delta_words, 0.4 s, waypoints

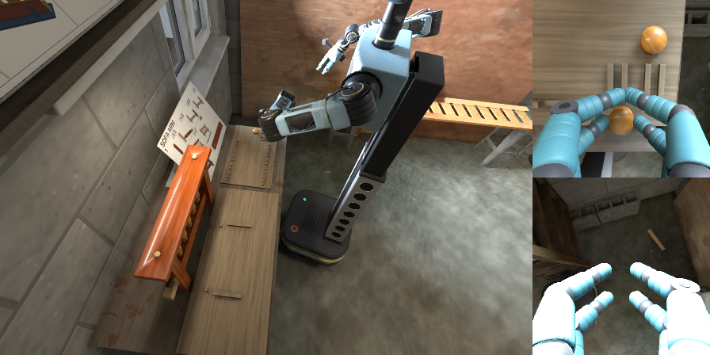R 341 722 1296, -42 89 16, 37 0 93, 19, tips 18 -18 131, 19 18 131, -19 17 131, -19 -17 131. L 67 895 957, -25 97 3, 11 0 99, 0, tips 18 9 126, 19 -3 124, -19 -21 130, -19 21 130. Base. Camera 1742, 4 80 60, 100 -5 0

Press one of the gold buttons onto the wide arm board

R right 0t500500500i500500500m500500500r500499500 L left 61 up 128 near 82 tipnear 1 cw 20 tipright 2t500494497i500508495m500530486r500470486 B500500500
